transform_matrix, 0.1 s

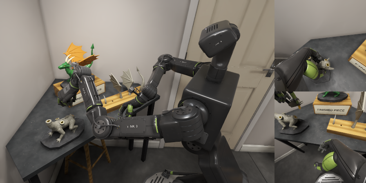R 392 85 79, -7 62 -78, 90 -30 -32, 40, tips 15 20 124, 23 74 125, 6 74 125, -10 40 66, -21 39 60. L 665 213 158, 16 -28 -95, -52 -84 16, 26, tips 16 -24 124, 24 -63 126, 6 -66 124, -10 -42 60, -22 -41 54. Base. Camera -18 705 771, 40 -73 -55, -85 -52 8
right matrix: 0.432 0.899 -0.068 0.392 0.726 -0.302 0.618 0.085 0.535 -0.316 -0.783 0.079; gripper: 0.040; thumb: 0.015 0.020 0.124; index: 0.023 0.074 0.125; middle: 0.006 0.074 0.125; ring: -0.010 0.040 0.066; little: -0.021 0.039 0.060
left matrix: 0.842 -0.516 0.157 0.665 -0.463 -0.841 -0.280 0.213 0.276 0.163 -0.947 0.158; gripper: 0.026; thumb: 0.016 -0.024 0.124; index: 0.024 -0.063 0.126; middle: 0.006 -0.066 0.124; ring: -0.010 -0.042 0.060; little: -0.022 -0.041 0.054
base: 0.000 0.000 0.000

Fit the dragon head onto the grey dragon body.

right matrix: 0.432 0.899 -0.069 0.392 0.726 -0.301 0.618 0.086 0.536 -0.317 -0.783 0.079; thumb: 0.015 0.019 0.124; index: 0.023 0.075 0.125; ring: -0.010 0.040 0.067; little: -0.021 0.039 0.059
left matrix: 0.842 -0.516 0.157 0.665 -0.463 -0.841 -0.281 0.214 0.277 0.164 -0.947 0.158; gripper: 0.011; thumb: 0.017 -0.029 0.123; index: 0.023 -0.059 0.124; little: -0.021 -0.041 0.054
base: 0.025 0.030 0.027
